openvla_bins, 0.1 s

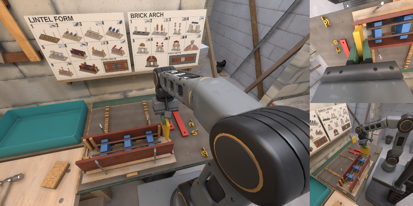R 45 71 537, 6 87 49, -98 15 -15, 11. Base. Head -12 44. Camera 677, 0 -72 -69

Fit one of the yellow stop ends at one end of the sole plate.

128 130 131 128 128 128 1 128 128 128 128 128
